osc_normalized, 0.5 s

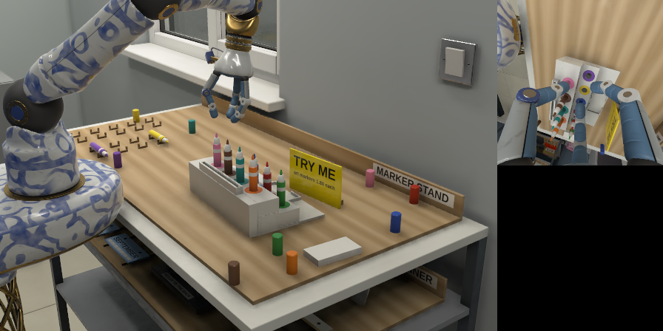R 481 -39 187, -23 1 -97, 90 -37 -21, 38, tips 0 -27 146, 23 13 147, -23 14 147. Base. Camera -270 -1221 612, 53 77 -37, 82 -57 -2

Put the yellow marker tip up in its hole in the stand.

[0.015, 0.751, -0.058, 0.372, -0.258, 0.362, 0.47, 0.000, 0.000, 0.000, 0.000, 0.000, 0.000, 0.000, 0.000, 0.000, 0.000, 0.000, 0.000]
